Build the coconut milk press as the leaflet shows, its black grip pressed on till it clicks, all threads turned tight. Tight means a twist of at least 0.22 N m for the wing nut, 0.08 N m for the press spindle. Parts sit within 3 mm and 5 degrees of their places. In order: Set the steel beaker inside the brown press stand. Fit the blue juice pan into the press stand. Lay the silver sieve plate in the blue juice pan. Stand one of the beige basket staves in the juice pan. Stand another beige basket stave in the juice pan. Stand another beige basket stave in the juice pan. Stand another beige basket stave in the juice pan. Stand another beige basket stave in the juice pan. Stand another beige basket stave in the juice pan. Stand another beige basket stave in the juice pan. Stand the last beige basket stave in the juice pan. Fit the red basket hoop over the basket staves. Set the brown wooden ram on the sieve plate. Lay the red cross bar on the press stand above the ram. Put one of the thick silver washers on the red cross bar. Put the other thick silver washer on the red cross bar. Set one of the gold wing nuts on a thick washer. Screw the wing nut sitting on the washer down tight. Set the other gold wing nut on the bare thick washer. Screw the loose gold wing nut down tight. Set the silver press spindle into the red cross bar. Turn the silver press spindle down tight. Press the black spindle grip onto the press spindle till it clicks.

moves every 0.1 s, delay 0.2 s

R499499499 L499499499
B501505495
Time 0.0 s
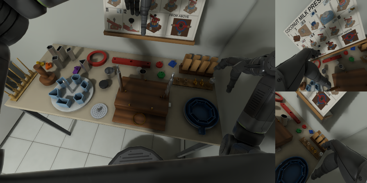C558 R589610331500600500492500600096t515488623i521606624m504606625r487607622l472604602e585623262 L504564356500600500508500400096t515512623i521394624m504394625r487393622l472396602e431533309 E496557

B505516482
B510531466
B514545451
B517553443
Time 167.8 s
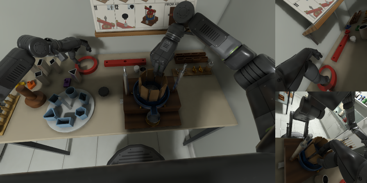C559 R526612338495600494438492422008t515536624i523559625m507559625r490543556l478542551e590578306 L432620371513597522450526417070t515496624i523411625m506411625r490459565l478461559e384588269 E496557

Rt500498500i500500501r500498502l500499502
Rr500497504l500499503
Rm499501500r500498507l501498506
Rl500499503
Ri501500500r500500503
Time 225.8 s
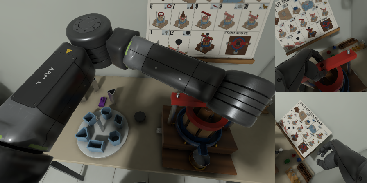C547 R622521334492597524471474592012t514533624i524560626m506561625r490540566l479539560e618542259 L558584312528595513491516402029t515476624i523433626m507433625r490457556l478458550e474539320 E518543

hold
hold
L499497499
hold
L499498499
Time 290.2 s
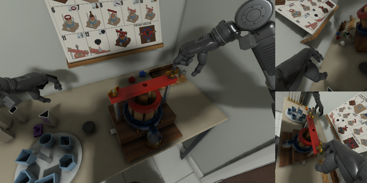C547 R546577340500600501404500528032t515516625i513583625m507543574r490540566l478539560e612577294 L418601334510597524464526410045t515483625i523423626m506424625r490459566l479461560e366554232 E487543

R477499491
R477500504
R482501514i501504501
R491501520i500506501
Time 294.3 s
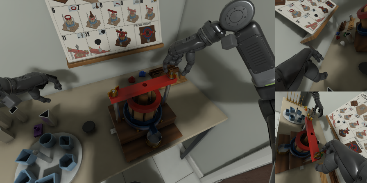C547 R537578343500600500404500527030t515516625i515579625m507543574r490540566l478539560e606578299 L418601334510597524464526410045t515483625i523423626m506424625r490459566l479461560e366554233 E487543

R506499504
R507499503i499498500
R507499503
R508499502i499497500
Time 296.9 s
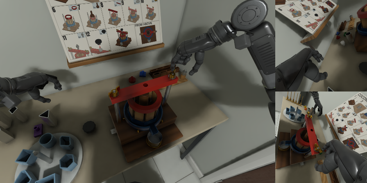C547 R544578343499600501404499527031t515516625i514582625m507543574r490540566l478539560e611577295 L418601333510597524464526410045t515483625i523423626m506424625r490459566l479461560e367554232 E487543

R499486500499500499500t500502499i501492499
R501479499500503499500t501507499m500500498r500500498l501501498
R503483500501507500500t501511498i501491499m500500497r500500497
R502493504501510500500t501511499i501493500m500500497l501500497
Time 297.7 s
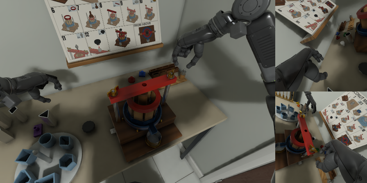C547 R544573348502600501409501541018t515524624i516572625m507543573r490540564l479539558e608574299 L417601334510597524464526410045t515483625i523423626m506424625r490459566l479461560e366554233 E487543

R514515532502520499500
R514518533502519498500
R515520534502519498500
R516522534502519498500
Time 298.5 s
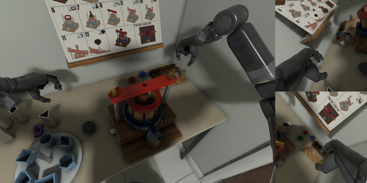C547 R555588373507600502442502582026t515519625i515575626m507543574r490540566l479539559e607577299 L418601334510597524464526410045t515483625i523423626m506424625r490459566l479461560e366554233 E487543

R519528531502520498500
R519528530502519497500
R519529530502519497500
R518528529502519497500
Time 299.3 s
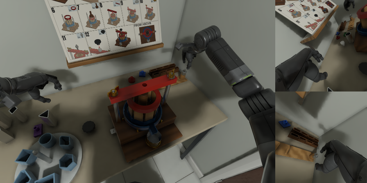C547 R570610398515599499492502600026t515519625i515575626m507543574r490540566l479539559e597582304 L418601334510597524464526410045t515483625i523423626m506424625r490459566l479461560e366554232 E487543

R510515513501511498500
R507509509501507499500
R503505504501504499500
hold
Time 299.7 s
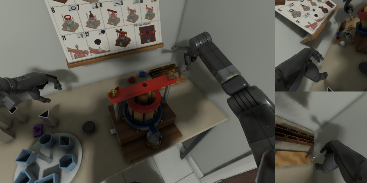C547 R575619405517599497510501599026t515519625i515575626m507543574r490540566l479539559e590583308 L418601334510597524464526410045t515483625i523423626m506424625r490459566l479461560e366554232 E487543

R500499500
hold
hold
R498505500
R497511500500501501500
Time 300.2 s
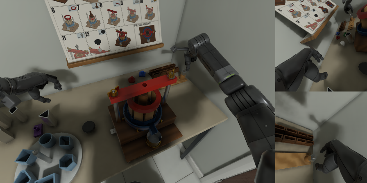C547 R576620406518598498513500599026t515519625i515575626m507543574r490540566l479539559e588583309 L418601334510597524464526410045t515483625i523423626m506424625r490459566l479461560e366554232 E487543

R497519500
R499521500
R500521499
R500516499
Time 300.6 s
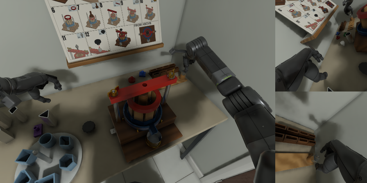C547 R575625407517599497514500599026t515519625i515575626m507543574r490540566l479539559e587585309 L418601334510597524464526410045t515483625i523423626m506424625r490459566l479461560e366554232 E487543

R500508499
hold
R500499499
Rt500504500i500497500
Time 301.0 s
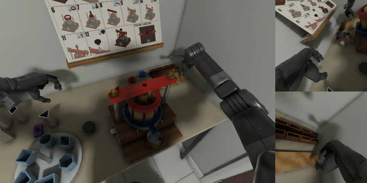C547 R575631406517599497514500599026t515519625i515575626m507543574r490540566l479539559e586587308 L418601334510597524464526410045t515483625i523423626m506424625r490459566l479461560e366554232 E487543

Rt500510500i500491500
Rt500512500i500487500
Rt501505499i501495499m500500499
Rt501500500i500498500m499500500
Rt501505498i501494498m500500499
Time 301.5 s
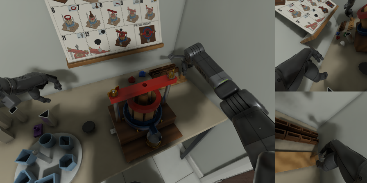C547 R575631406517599497514500599013t515527625i515567626m507543574r490540566l479539559e586587308 L418601334510597524464526410045t515483625i523423626m506424625r490459566l479461560e366554232 E487543

Rt500511497i501488497m500500497r500500497l500500498
Rt501515496i502485496
Rm500500497l501500497
Rm500500497r500500497
Rm500500497l501501497
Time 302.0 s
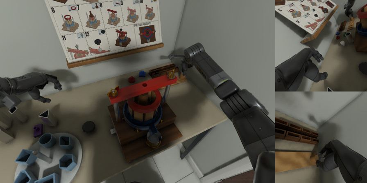C547 R575631406517599497514500599012t515528624i515566625m506543572r490540564l479539558e586587308 L418601334510597524464526410045t515483625i523423626m506424625r490459566l479461560e366554232 E487543

Rm500500497r500500497
hold
Rm500500497r500500497l500500498
R500494499
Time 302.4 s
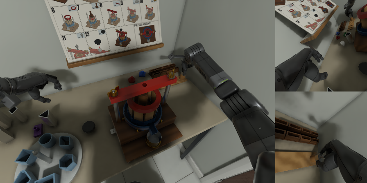C547 R575631406517599497514500599012t515528624i515565625m507544568r491540560l479540554e586587308 L418601334510597524464526410045t515483625i523423626m506424625r490459566l479461560e366554232 E487543

R500486499
R500475499m500501497r499501498l500501498
R500467499500499500500e505486504
R499466498500496499500
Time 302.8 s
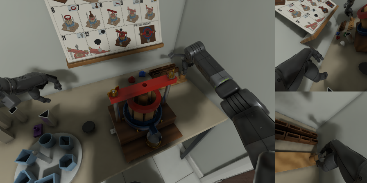C547 R575628406517599498514500599012t515528624i515565625m507544565r491540558l479540553e586587308 L418601334510597524464526410045t515483625i523423626m506424625r490459566l479461560e366554232 E487543

R499472497500491499500m500501499r500502499l500501499
R496478495500486500500
R494479493500483500500
R491478490500481500500
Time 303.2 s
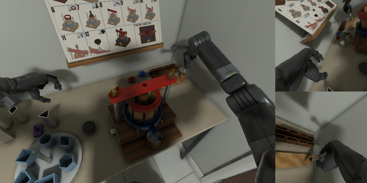C547 R574617406518598499506500600012t515528624i515565625m507545563r490542556l478541551e589582309 L418601334510597524464526410045t515483625i523423626m506424625r490459566l479461560e366554232 E487543

R488477487500480500500
R485477484500480500500
R483477482500480500500
R481479480500480500500
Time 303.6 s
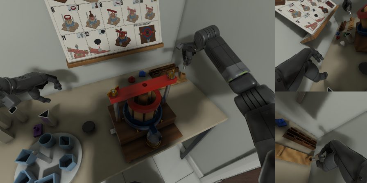C547 R570609402518598504480500598012t515528624i515565625m507545563r490542556l478542551e594581307 L418601334510597524464526410045t515483625i523423626m506424625r490459566l479461560e366554232 E487543

R480478479500480500500
R479479478500480500500
R479478478499480501500
R478479477499480500500
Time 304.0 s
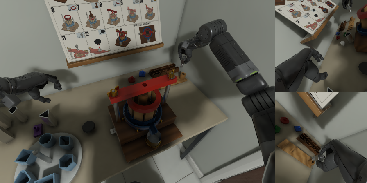C547 R562601395517598509454500589012t515528624i515565625m507545563r490542556l478542551e598580304 L418601334510597524464526410045t515483625i523423626m506424625r490459566l479461560e366554232 E487543

R478478476499480500500
R478480475500480500500
R478479475500480501500
R478480474499480500500
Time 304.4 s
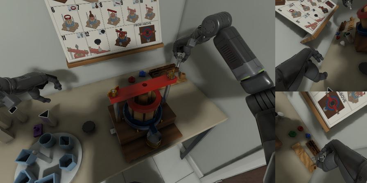C547 R554593386514598512432501573012t515528624i515565625m507545563r490542556l478542551e600578304 L418601334510597524464526410045t515483625i523423626m506424625r490459566l479461560e366554232 E487543

R478480474499480500500e499492503
R477480474499480500500
R478480474500480500500
R478481473500480500500
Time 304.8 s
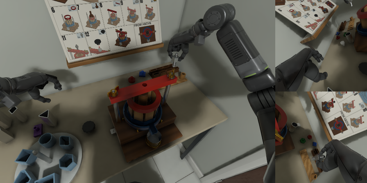C547 R545586377510598515414501551012t515528624i515565625m507545563r490542556l478542551e600576304 L418601334510597524464526410045t515483625i523423626m506424625r490459566l479461560e366554232 E487543

R478481473500480501500
R478481473499480500500
R478481473499480500500
R479482473500480500500
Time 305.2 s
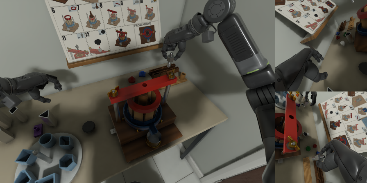C547 R536579366505598518403501526012t515528624i515565625m507545563r490542556l478542551e598574306 L418601334510597524464526410045t515483625i523423626m506424625r490459566l479461560e366554233 E487543

R480483473500480500500
R480483472500480500500
R480485473499481500500
R480487473499480500500
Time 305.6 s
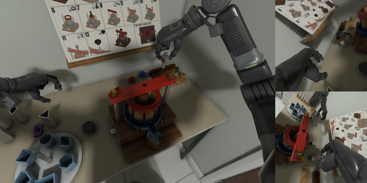C547 R527572356501598518400501499012t515528624i515565625m507545563r490542556l478542551e594572309 L418601334510597524464526410045t515483625i523423626m506424625r490459566l479461560e366554233 E487543

R481488473500480500500e487493508
R482490473500480500500e492490506
R484491474500481501500e494490505
R485493475499480501500e492492505
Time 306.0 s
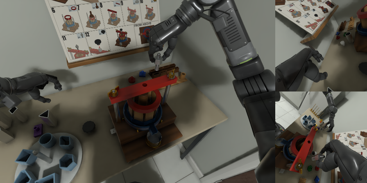C547 R519567346496598518404502472012t515528624i515565625m507545563r490542556l478542551e589570312 L418601334510597524464526410045t515483625i523423626m506424625r490459566l479461560e366554232 E487543

R485494476500480500500e492491505
R486496478500480500500e493489504
R488497480500480500500e494488504
R491499484499481501500e493491504
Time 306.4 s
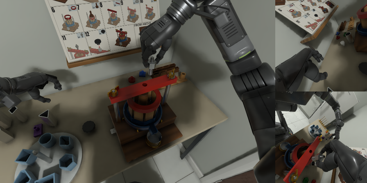C547 R512565336491598516415501447012t515528624i515565625m507545563r490542556l478542551e586566314 L418601334510597524464526410045t515483625i523423626m506424625r490459566l479461560e366554232 E487543

R494500488499481500500e492493504
R497500492500483500500e494492503
R499502495500486500500e496493502
R500506498500491500500
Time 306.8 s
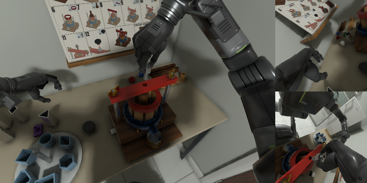C547 R509565330487598513432501426012t515528624i515565625m507545563r490542556l478542551e583563316 L418601334510597524464526410045t515483625i523423626m506424625r490459566l479461560e366554232 E487543

R501510499500495500500
R501510499
R501505499500499501500
hold
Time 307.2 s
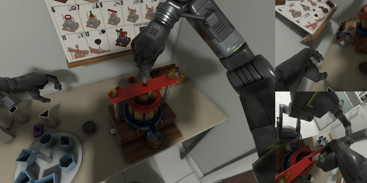C547 R508568330486598511441501419012t515528624i515565625m507545563r490542556l478542551e582562317 L418601334510597524464526410045t515483625i523423626m506424625r490459566l479461560e366554232 E487543

R501498499500500500500
hold
R501499499
hold
R501500499499500499500
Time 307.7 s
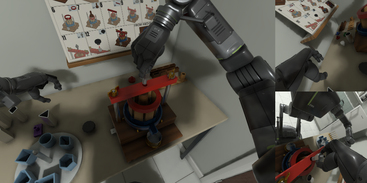C547 R508569330486598511442501419012t515528624i515565625m507545563r490542556l478542551e582563316 L418601334510597524464526410045t515483625i523423626m506424625r490459566l479461560e366554232 E487543

Re500496500
R500500499499500499500
R501501500499500499500e502493500
R501503500e504495499
R501504500e504497499
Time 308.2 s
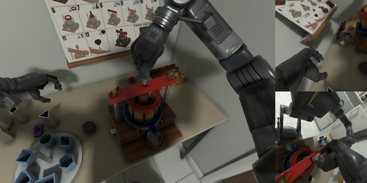C547 R508570330487599510442501419012t515528624i515565625m507545563r490542556l478542551e582562316 L418601334510597524464526411045t515483625i523423626m506424625r490459566l479461560e366554233 E487543

R501504499
R501505498
R501504499
R501504499
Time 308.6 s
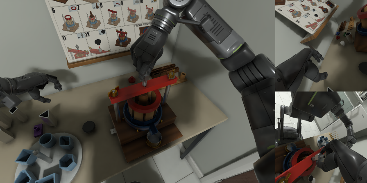C547 R508572330488599509442500419012t515528624i515565625m507545563r490542556l478542551e584561316 L418601334510597524464526410045t515483625i523423626m506424625r490459566l479461560e366554233 E487543

R501504499
R501504499
R501498499
R500498499
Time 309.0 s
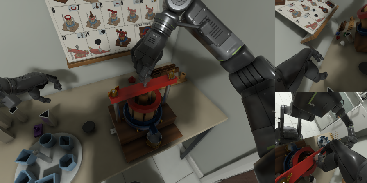C547 R508574330488599509442500419013t515527624i515565625m507545563r490542556l478542551e584562316 L418601334510597524464526410045t515483625i523423626m506424625r490459566l479461560e366554232 E487543

hold
hold
hold
hold
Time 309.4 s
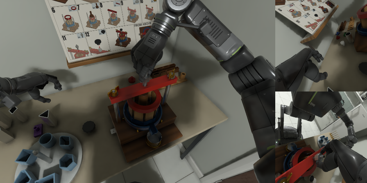C547 R508574330488599509442500419013t515527624i515565625m507545563r490542556l478542551e584562316 L418601334510597524464526410045t515483625i523423626m506424625r490459566l479461560e366554232 E487543

R500499499500503500500
R500499499500508500500
R500499499499524499500t500513497i501488497
R500499498498541498500
R499499498497554498500
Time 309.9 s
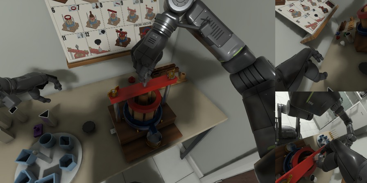C547 R508574330489599510436500423013t515527624i515565625m507545563r490542556l478542551e585562315 L418601334510597524464526410045t515483625i523423626m506424625r490459566l479461560e366554232 E487543

R499499499497559499500i502489497
R499499500496559500500t502512497i502490497e526488486
R499499500496560501500t502511497i501491497
R500499499496559502500
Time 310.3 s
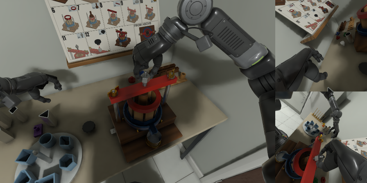C547 R508574330499599510401501485013t514527624i515564625m507545562r490542556l478542551e595561311 L418601334510597524464526410045t515483625i523423626m506424625r490459566l479461560e366554233 E487543

R500499499496559502500t502513497i501490497
R500499499496560503500
R500500499497560503500t503511498i502491498
R500499499498551503500t501504499i500496499
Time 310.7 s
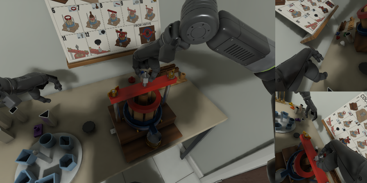C547 R508575330503600504420500560013t513527624i515565625m507545562r490542556l478542551e600556308 L417602334510597524464526410045t515483625i523423626m506424625r490459566l479461560e366554233 E487543

R500499499499538502500t501499500i500501500
R500499499500520501500t501499500
R500499498500505500500t501498500i500502500
R501499499499484499500t501498500i500502500e513501494
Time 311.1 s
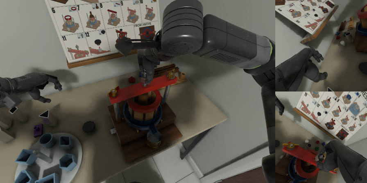C547 R508575330499600501471499596015t512526624i515566625m507545562r490542556l478542551e592551313 L418602334510597524464526410045t515483625i523423626m506424625r490459566l479461560e366554233 E487543

R501500499499465499500t501496500i500504500
R502500499500452499500t501497500m500499502r500499501l500499501
R502500499500446500500i500503500m500499505r500498503
R502499500500444500500m500499506r500498506l501498505
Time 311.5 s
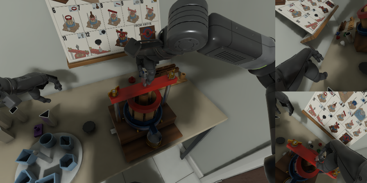C547 R508575330501600500446500584020t514523624i515569625m507545563r490542556l478542551e595552312 L418602334510597524464526410045t515483625i523423626m506424625r490459566l479461560e366554233 E487543

R501498500500443501500t501500500m500500506l500499504
R501498500500443501500m500500506l500499503
R500499499500443500500m500499505r500500502l500500502
R500499499500443500500m499500502r500500502
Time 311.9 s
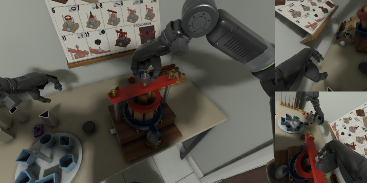C547 R508575330500600500403500524021t514522624i515571625m507544569r490540562l478540555e600558308 L418602334510597524464526410045t515483625i523423626m506424625r490459566l479461560e366554233 E487543

R500499499500443500500t500502500i500499500m499500502r500500504l501500504
R501499499500453500500t500505500i500495500
R501499499500465500500
R501499499500482500500t500505500i500495500m500500501
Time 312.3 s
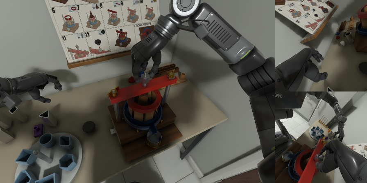C547 R508575330500600500413500450020t515522624i515571625m506544573r490540565l479539558e589562314 L418602334510597524464526410045t515483625i523423626m506424625r490459566l479461560e366554233 E487543

R501499499501497500500t500501500i500499500
R501499499501517500500t500505499i500496499m500500499r500500499l500500499e515497495
R501499499500535500500t501506498i501495498m500500497r500500497l500500497
R502500499500548500500t501505499i501496499
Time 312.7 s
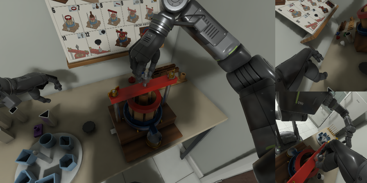C547 R508575330500600500425500434016t515525625i515567625m506543574r490540566l479539560e582562316 L418602334510597524464526410045t515483625i523423626m506424625r490459566l479461560e366554232 E487543

R501499498500554500500t501506499i500495499m500500497r500500497
R501499498500557501500t501507499i500494499m500500497r500500497l500500498
R501499498500557501500t502508499i500493499m500500497r500500497l501501498
R500500498501557501500t503510498i501492498m500500497r500500497l501501498
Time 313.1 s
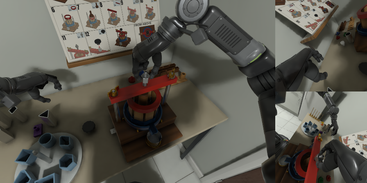C547 R508574330501600500400501492014t514526624i515566625m506543571r490540563l479539557e594560311 L418601334510597524464526410045t515483625i523423626m506424625r490459566l479461560e366554232 E487543

R500499498501557500500t503510498i502490498m500500497r500500497l501501498
R499500498500558500500t503511497i502489497m500500497l500500498e490481507
R499500499500557500500t503510498i502490498l500500498
R499499498501548500500t501504499i500496499m500500501l500500501
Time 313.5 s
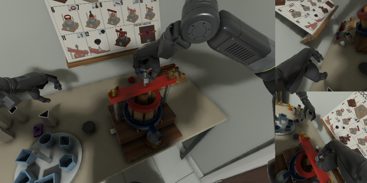C547 R508575330500600500423500563013t514527624i515566625m506544567r490540559l479541554e600556308 L418601334510597524464526410045t515483625i523423626m506424625r490459566l479461560e366554232 E487543

R499499498501536500500t500499500i499500500r500500501
R499499499501519500500t500498500i499501500
R499499499500503500500t501498500i500502500r500500501
R501499499500483499500t501498500i500502500
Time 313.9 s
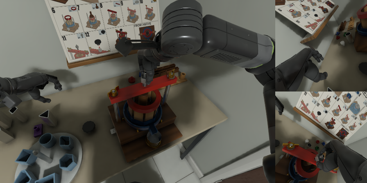C547 R508575330500600500471500596014t513526624i515567625m506543567r491540559l479541554e592550313 L418602334510597524464526410045t515483625i523423626m506424625r490459566l479461560e366554233 E487543

R502499499500466499500t501497500i500503500
R502499500500453500500m500500501
R502499499500446500500t501498500i500502500m500500502r500500502l500499502
R501499499500443501500m500501504l500499504
